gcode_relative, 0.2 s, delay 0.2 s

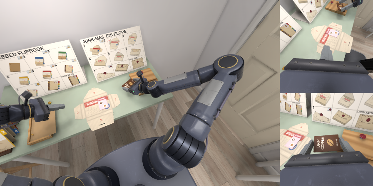R 518 -161 87, 77 37 -52, 43 -90 0, 88. L 479 233 136, 26 -72 -64, -94 -34 1, 0. Base. Camera 39 -28 701, 52 -22 -82, -39 -92 0

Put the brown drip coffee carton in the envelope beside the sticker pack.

T1 G91 G1 X-2.2 Y32.0 Z-0.1 A-0.4 B1.1 C7.7 S82.5
